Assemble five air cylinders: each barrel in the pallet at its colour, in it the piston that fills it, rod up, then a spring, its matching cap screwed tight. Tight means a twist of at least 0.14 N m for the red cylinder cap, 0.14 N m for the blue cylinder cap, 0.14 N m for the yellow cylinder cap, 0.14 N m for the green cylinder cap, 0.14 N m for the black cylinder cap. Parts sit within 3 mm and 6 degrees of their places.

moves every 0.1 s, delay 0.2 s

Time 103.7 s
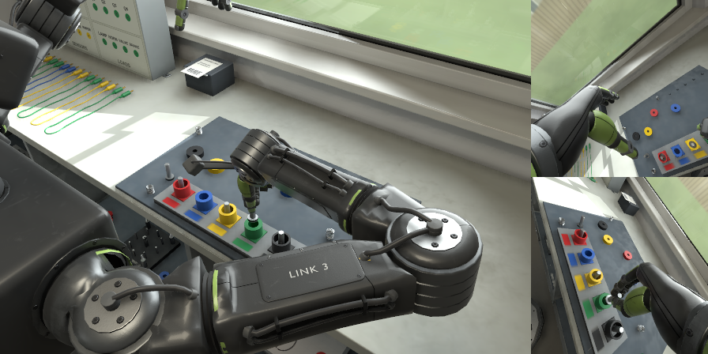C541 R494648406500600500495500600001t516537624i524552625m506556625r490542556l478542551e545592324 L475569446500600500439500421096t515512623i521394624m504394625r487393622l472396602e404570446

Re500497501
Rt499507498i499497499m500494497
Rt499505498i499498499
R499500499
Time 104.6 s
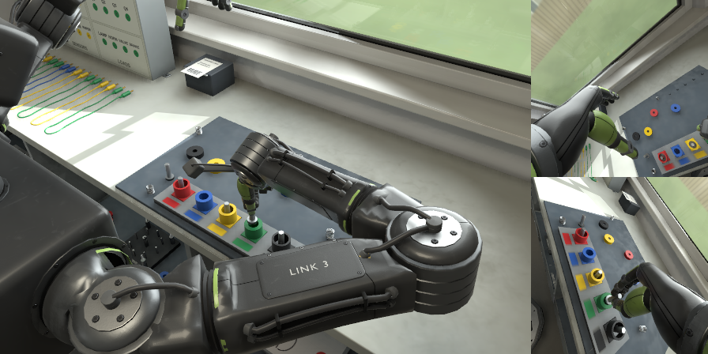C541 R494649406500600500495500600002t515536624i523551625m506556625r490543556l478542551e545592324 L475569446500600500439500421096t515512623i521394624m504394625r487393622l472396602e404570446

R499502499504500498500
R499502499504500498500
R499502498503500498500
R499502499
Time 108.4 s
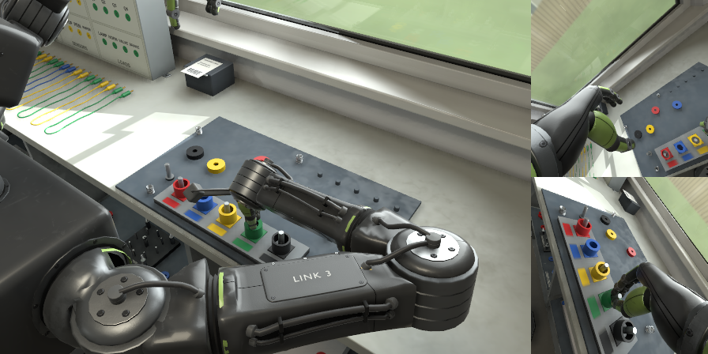C541 R494658406503600505495495600008t515534624i524554625m506559625r490543556l478542551e546598324 L467571448500600501436501424067t515495624i524414626m506411625r490460566l479461559e390569450

R502476498500502500500r500499506l501498503 L464536509499510500500t500497500i500502500m500502500e450526507
R510470493500503501500l501499504 L471542507499511500500t501486499i499506500m500507499r500499498l500500498e457534506
R521468485499505501500r500499505l501499504 L478544505500512500500t500497500i500502500m500502500r500499500l500501500e462535503
R530471478499507500500r500500502 L482546503500512500500t500502500i500500499m501500500l500500501
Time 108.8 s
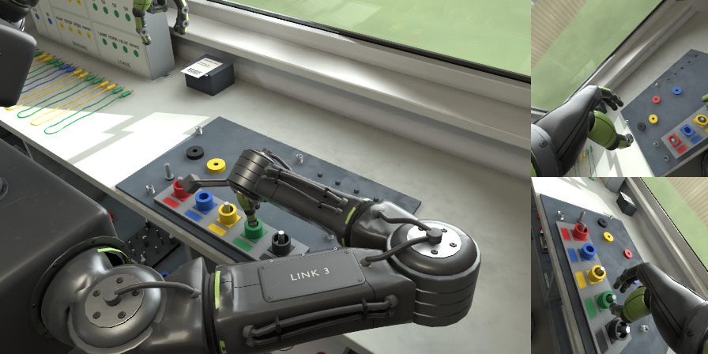C541 R495650405503600505497495600027t515526624i524568625m506568625r490541562l478539555e546593320 L450584453500600500425501433056t515488624i524418626m506418625r490460566l479461559e367580453

R536478473499507501500r500500502l500500502 L485547501499512500500i500498500l500500501
R540484470498508501500 L488549501499512500500
R541488469498509501500 L491550501500512500500t500501500m500499500
R541492470499509501500e491505455 L492550501500512500500
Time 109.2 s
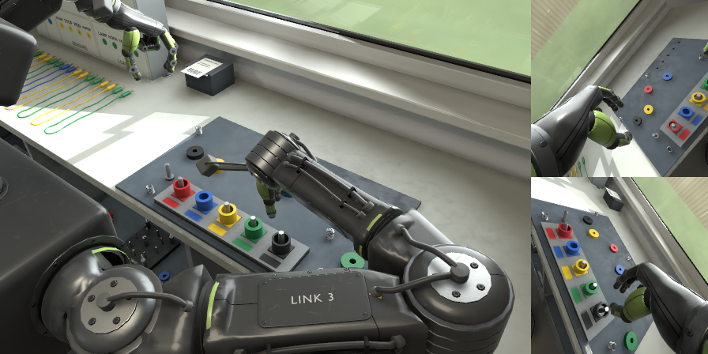C541 R508639395502600504507496600027t515526624i524568625m506568625r490541566l479539559e546591301 L443606455500600500414500448053t515487624i524419625m507419625r490459566l479461560e353594451

R542495470499509501500e489506457 L493551501500512500500
R541496470498508501500 L495550501500511500500
R541498469498508500500 L496551500500510500500
R537499472498506500500 L497547500500508500500
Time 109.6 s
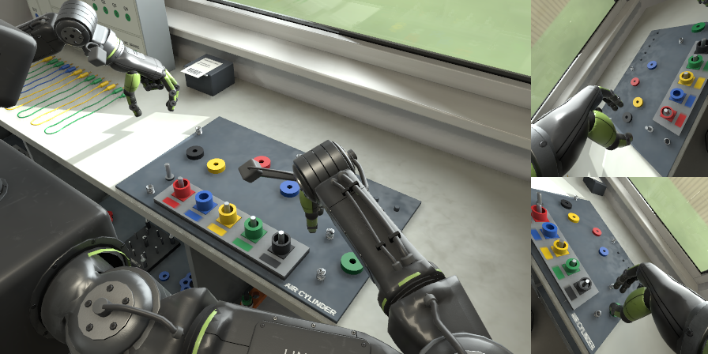C541 R524636384501600503519497598027t515526624i524568625m506568625r490541566l479539560e542593286 L440625456500600500407500463054t515488624i523419626m507418625r490459566l479461560e345601448

R530499477499504500500 L498540499500506499500
R520499485499503500500 L498529500500504499500
R510499492 L498520500500503500500
L499512500
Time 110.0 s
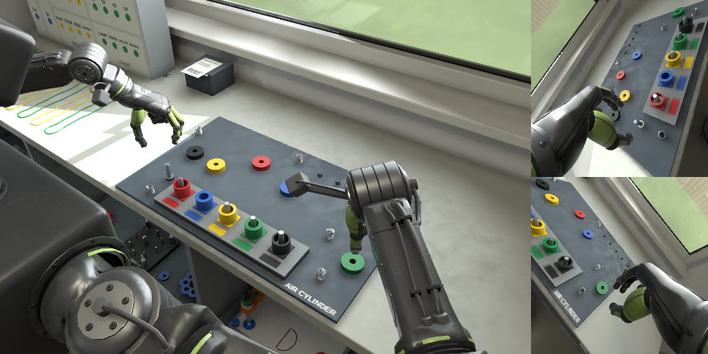C541 R542636371500600500528500596027t515526624i524568625m506568625r490541566l479539560e536597272 L439648456500600500403500476054t515488624i523419626m507418625r490459566l479461560e340608445

R500499499 L500505499
hold
L499499499
hold
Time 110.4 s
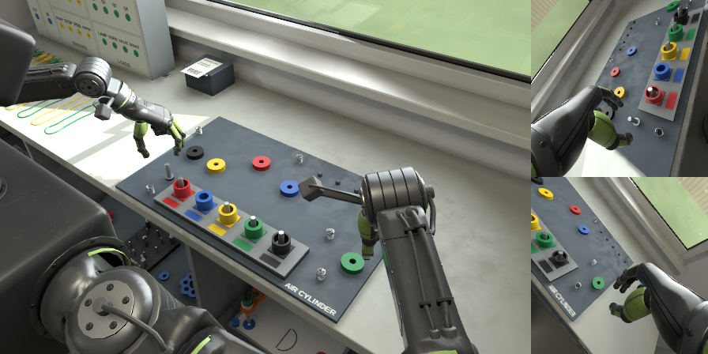C541 R543636369500600500529500596027t515526624i524568625m506568625r490541566l479539560e536598271 L439653456500600500403500478054t515488624i523419626m507418625r490459566l479461560e340609445

hold
hold
hold
L499498499
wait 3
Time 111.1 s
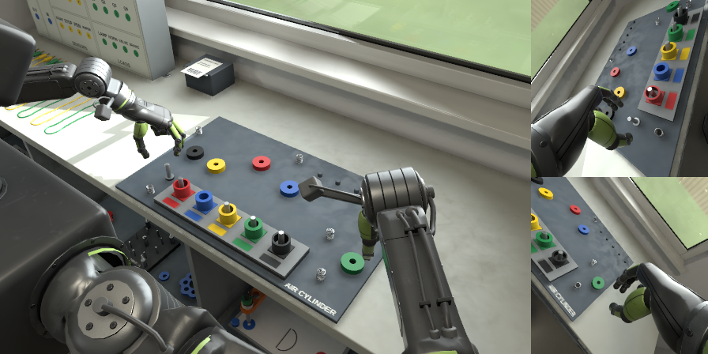C541 R543636369500600500529500596027t515526624i524568625m506568625r490541566l479539560e536598271 L439652456500600500403500478054t515488624i523419626m507418625r490459566l479461560e340609445

L502502499t500488500i500512500m500512500
L504506499
L504513499t500488500i500512500m500512500
L502518499t500495499i500503499m500502499
L500518499t501482495i499509497m499508497r500500498l500500498
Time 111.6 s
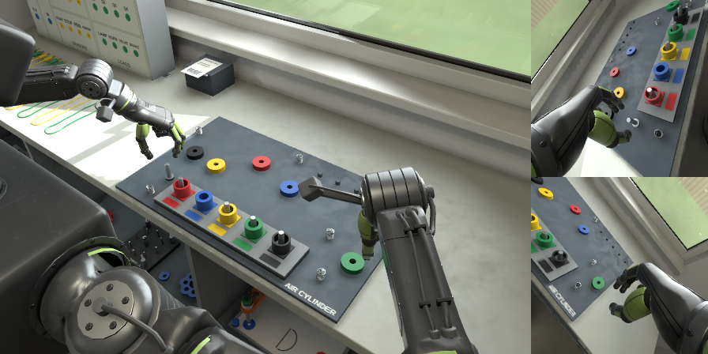C541 R543636369500600500529500596027t515526624i524568625m506568625r490541566l479539560e536598271 L441654456500600500403500478034t515478625i523429626m507429625r490459566l479461560e341610446

L499514499t500497499i500503499m500503499r500501500l501500500
L499508499t501488497i499508499m500508498r500500498l501500498
L499503500t500503501i501497501m500499501r500500501l500500501
Lt499507502i501496501m500497502r500500501l500500501
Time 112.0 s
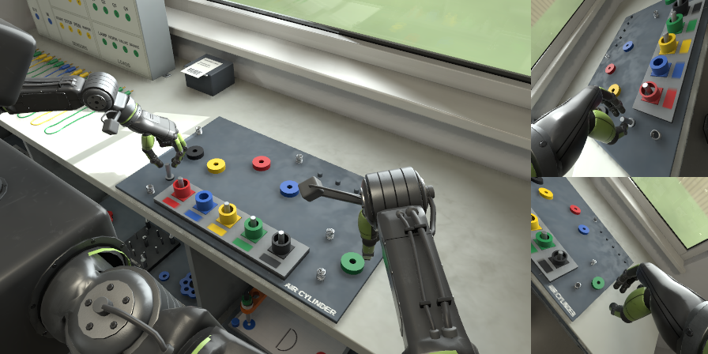C541 R543636369500600500529500596027t515526624i524568625m506568625r490541566l479539560e536598271 L441662456500600500403500478016t516467622i523436624m506435624r490460565l479461559e341612445

hold
hold
Lt500496500i500503500m500505500
Lt500494500
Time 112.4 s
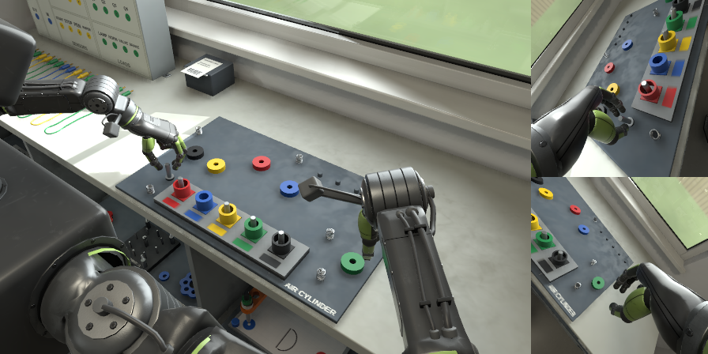C541 R543636369500600500529500596027t515526624i524568625m506568625r490541566l479539560e536598271 L441662456500600500403500478025t515473624i524433625m506433625r490460566l479461560e341612445

Li500504500m500505500
Lt500497500i500504500m500505500
Lt500497500m500505500
Lt500497500i500504500m500505500
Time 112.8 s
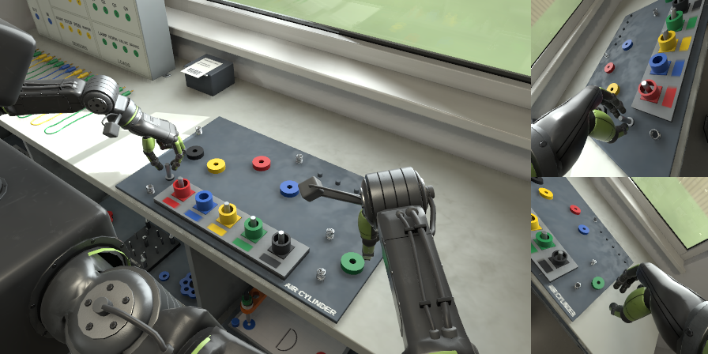C541 R543636369500600500529500596027t515526624i524568625m506568625r490541566l479539560e536598271 L441662456500600500403500478015t515468624i524437625m506438625r490460566l479461560e341612445

Lt500497500i500504500m500505500
Lt500497500i500504500m500505500
Lt500496500i500504500m500505500
Lt500501500i500504500m500501499
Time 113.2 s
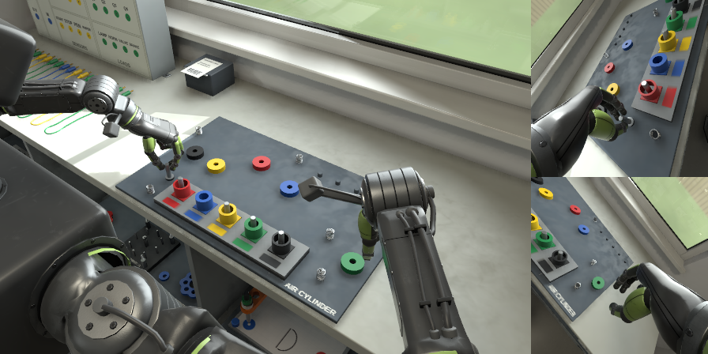C541 R543636369500600500529500596027t515526624i524568625m506568625r490541566l479539560e536598271 L441662456500600500403500478007t515465624i524441625m506445626r490460566l479461560e341612445

Lt500498499i499500500m500502499
Lt501493498i499502499m500503498r500500499l500500499
Lt501488496i499502498m500504498r500500497l501500497
Lt501492498
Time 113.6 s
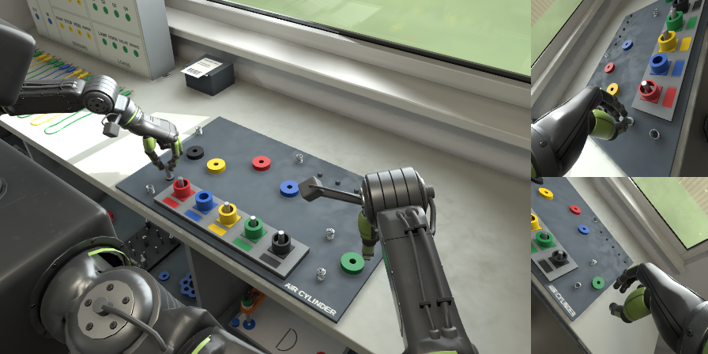C541 R543636369500600500529500596027t515526624i524568625m506568625r490541566l479539560e536598271 L441662456500600500403500478005t515465624i524443626m506447625r490460566l479461560e341612445

L500495499i499504499r500500497
L500490499r500500497l501500497
L501481498i499506499m500502500
L503473495t500494498i499506498r500500497
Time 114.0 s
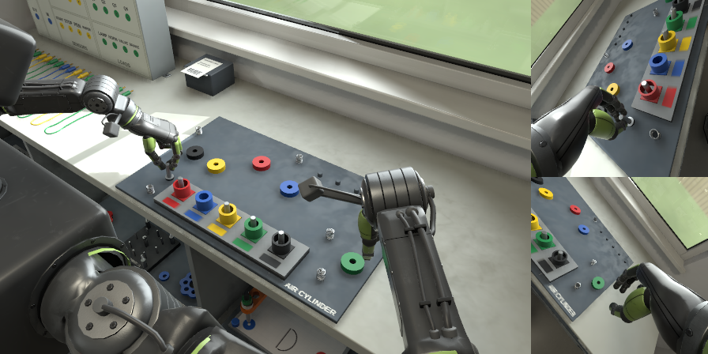C541 R543636369500600500529500596027t515526624i524568625m506568625r490541566l479539560e536598271 L441661456500600500403500478002t515462624i524442625m506449624r490460563l479461557e341612445

L510468487i499506498r500500497l500500498
L517467480
L524473472e528494514
L530481466t500493498r500499499l500499499
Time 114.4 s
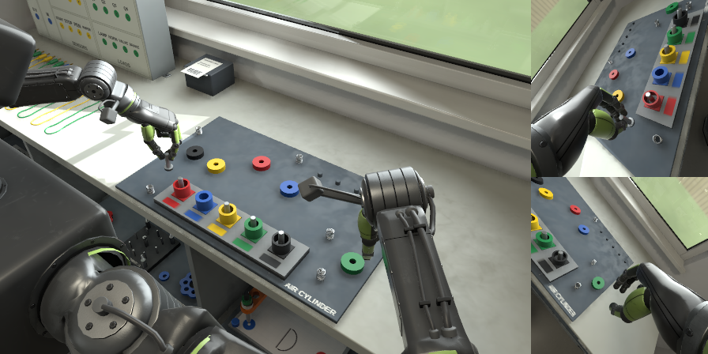C541 R543636369500600500529500596027t515526624i524568625m506568625r490541566l479539560e536598271 L444650452500600500403500477002t515462624i524443626m507449625r490460559l479461553e346610448

L532489464
L531495464
L527503467r499499499l500499499
L522509473
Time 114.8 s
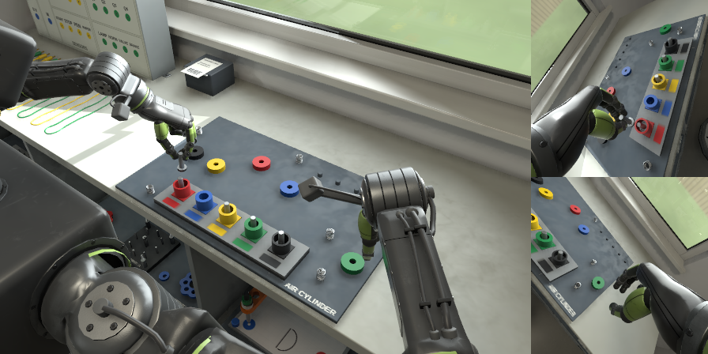C541 R544636369500600500529500596027t515526624i524568625m506568625r490541566l479539560e536598271 L457643437500600500403500477002t515462624i524443626m507449625r491460558l479460552e364610454

L512512484
L504512493t501493498m500501500r500498499l500499500
L500507498
L499503500
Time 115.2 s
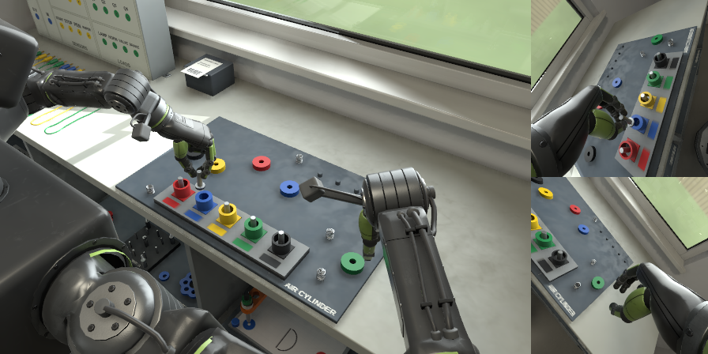C541 R544636369500600500529500596027t515526624i524568625m506568625r490541566l479539560e536598271 L466647428500600500403500477001t515462624i524443626m507449625r490459557l478459552e373613455

L499501500
L499501500
hold
L498500500
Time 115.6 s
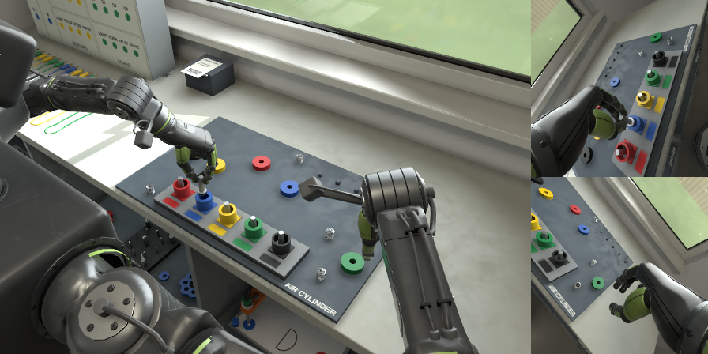C541 R544636369500600500529500596027t515526624i524568625m506568625r490541566l479539560e536598271 L466649428500600500403500478001t515462624i524442626m507449625r490457556l478458552e373614455

hold
hold
Li498507498
hold
hold
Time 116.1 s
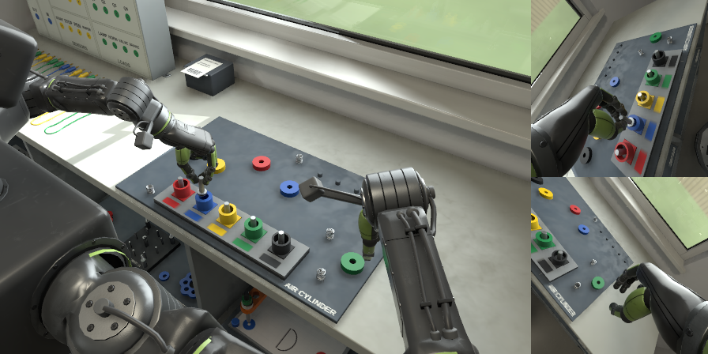C541 R544636369500600500529500596027t515526624i524568625m506568625r490541566l479539560e536598271 L466649428500600500403500478001t515462624i524442626m507449625r490457556l478458552e373614455

L499502500500500497500
L498504500500500495500
L498504500
L498503500i499507497m500499500
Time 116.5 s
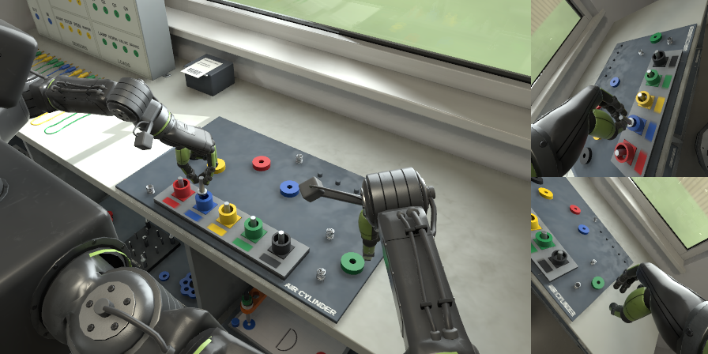C541 R544636369500600500529500596027t515526624i524568625m506568625r490541566l479539560e536598271 L466650428503600500403503477001t515462624i524442626m506450625r490457556l478458552e371615454

L499503500
L499503500
L499502500
L498501499
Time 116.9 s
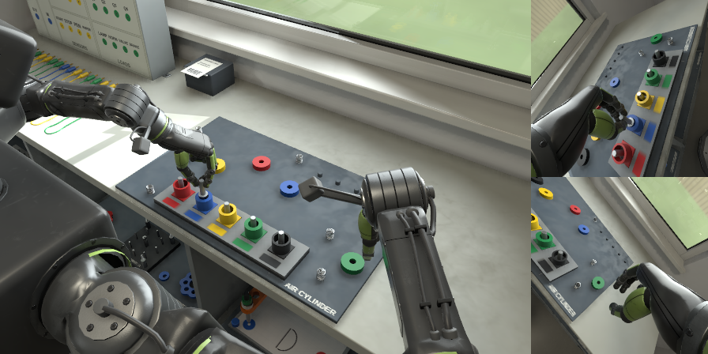C541 R544636369500600500529500596027t515526624i524568625m506568625r490541566l479539560e536598271 L466652428504600500403504478001t515462624i524443625m506449625r490457556l478458552e370616454

hold
L499500500
hold
L499499500
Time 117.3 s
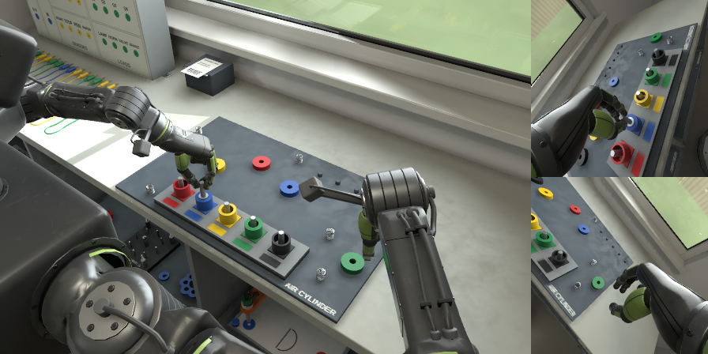C541 R544636369500600500529500596027t515526624i524568625m506568625r490541566l479539560e536598271 L466652428504600500403504478001t515462624i524443625m506449625r490457556l478458552e370617454

hold
L499503499
L498507499
L498511500e497503499
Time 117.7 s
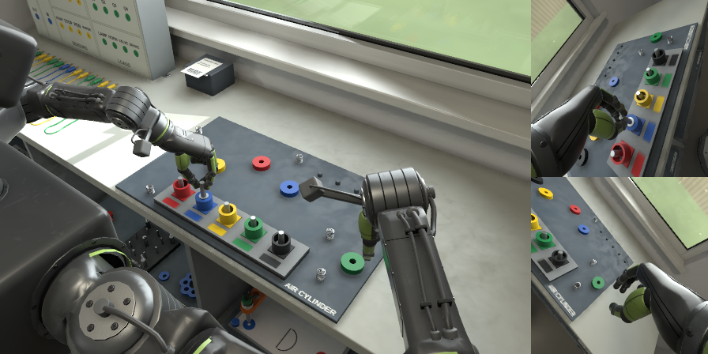C541 R544636369500600500529500596027t515526624i524568625m506568625r490541566l479539560e536598271 L466653428504600500403504477001t515462624i524443625m506449625r490457556l478458552e370617454

L499512500e498503499
L499509500
L499504499
hold
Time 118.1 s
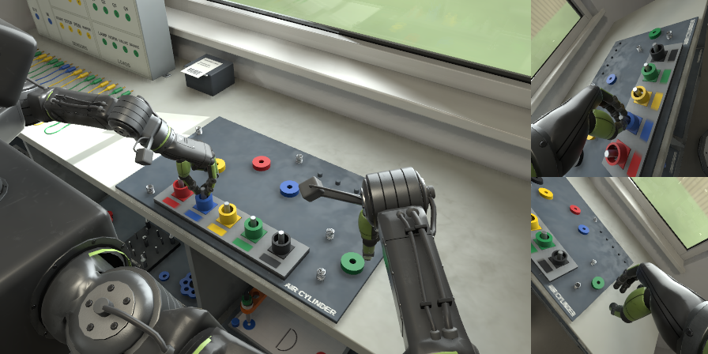C541 R544636369500600500529500596027t515526624i524568625m506568625r490541566l479539560e536598271 L466658428504600500403504477001t515462624i524443625m506449625r490457556l478458552e370619454

hold
Lt501497499i499503499
L499499500t501500500i500501500
L499498500t500502500i500498500m500498500
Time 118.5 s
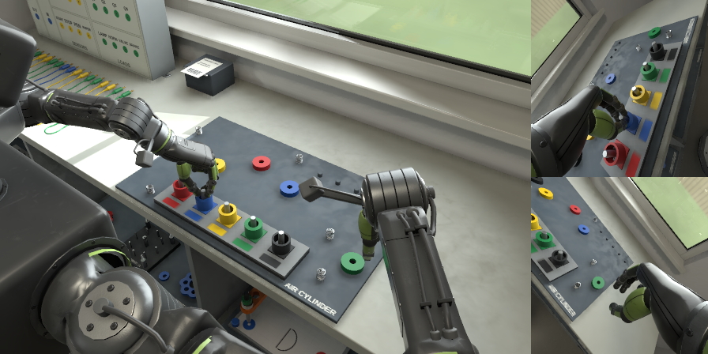C541 R544636369500600500529500596027t515526624i524568625m506568625r490541566l479539560e536598271 L466658428504600500403504477001t515462624i524443625m506449625r490457556l478458552e370619453

L499497500t500504500i500496500m500495500
L499493500t500511500i500490499m500484500r500501502l500501501
L500489500t500513500i499487499m500481500r500502504l500502503
L506485505t500509500i499492500m500487500r500501503l501503504
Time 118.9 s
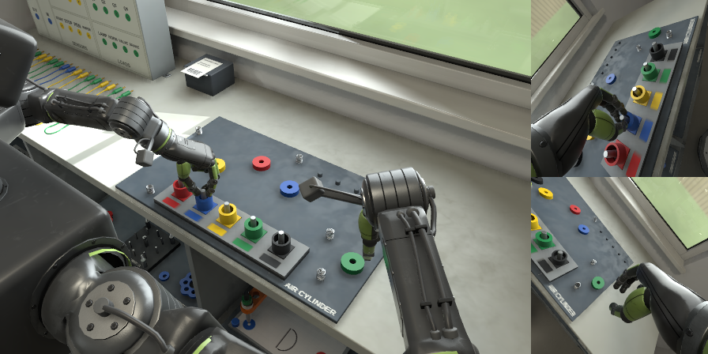C541 R544636369500600500529500596027t515526624i524568625m506568625r490541566l479539560e536598271 L466657428504600500403504477012t515467624i525438625m506443625r490457557l478458552e370618454

L515483513500499500500i499498500r500501507l501501505
L527487522500497500500r500501505
L537493528500497501500i500501500r500501505l500500503
L541497532500497501500
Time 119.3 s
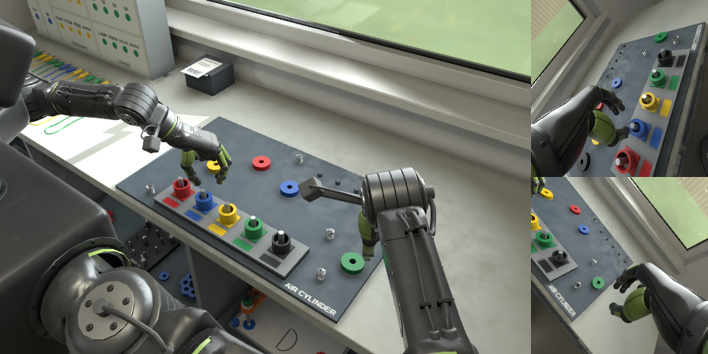C541 R543636369500600500529500596027t515526624i524568625m506568625r490541566l479539560e536598271 L473651433504600500403504476031t515476624i524430625m506430625r490460564l479461557e376616455

L541498533500496500500l500500502e536495499
L541499533501495500500e537494497
L541500532501495500500
L541501533501496500500
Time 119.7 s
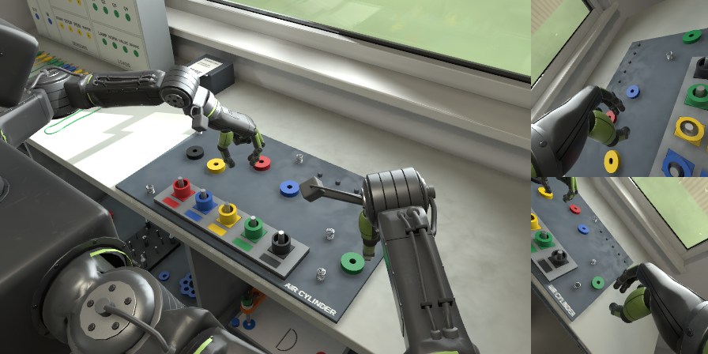C541 R544636369500600500529500596027t515526624i524568625m506568625r490541566l479539560e536598271 L492651447502600499405502470031t515476624i524431625m506430625r490460566l478461559e392614454

L541503533501496500500
L541506533501496500500
L540509531501496500500
L532514525501497500500
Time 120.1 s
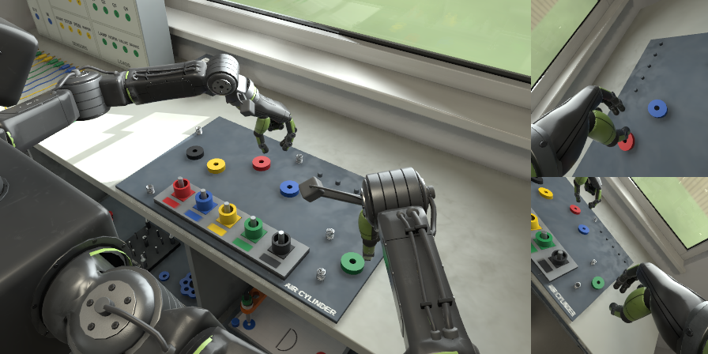C541 R544636369500600500529500596027t515526624i524568625m506568625r490541566l479539560e536598271 L511653462500600499406500465031t515476624i524431625m506430625r490460566l478461560e411613449

L522517518502498500500
L510517510502498499500
L502513504
L498508502
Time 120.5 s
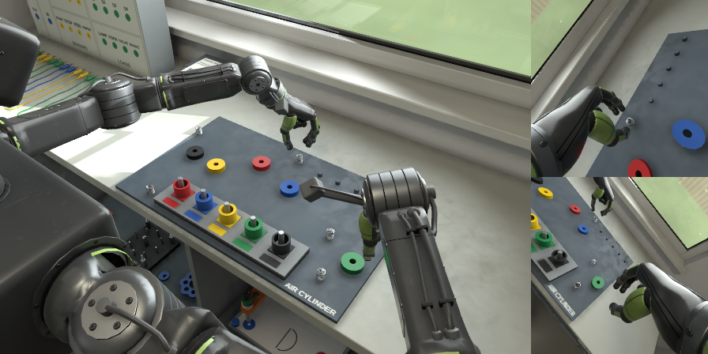C541 R544636369500600500529500596027t515526624i524568625m506568625r490541566l479539560e536598271 L522659469500600500408500461031t515476624i524431625m506430625r490460566l478461560e425613441

L499503500
hold
R499499500 L499500499500500500500
L498499500
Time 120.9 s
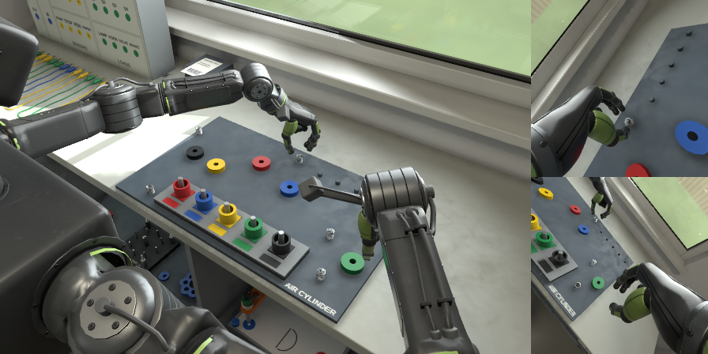C541 R544636369500600500529500596027t515526624i524568625m506568625r490541566l479539560e536598271 L522662470500600500408500461031t515476624i524431625m506430625r490460566l478461560e425615440

hold
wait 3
L498498499
hold
L498499500
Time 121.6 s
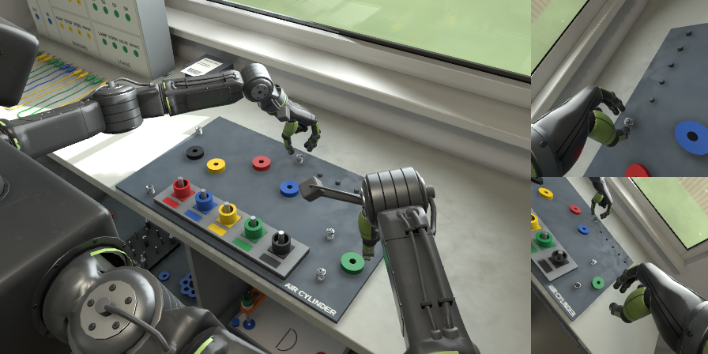C541 R544636369500600500529500596027t515526624i524568625m506568625r490541566l479539560e536598271 L522662470500600500408500461031t515476624i524431625m506430625r490460566l478461560e425615441

L498499500
hold
L498501499
L498506500
L498511500
L498514499
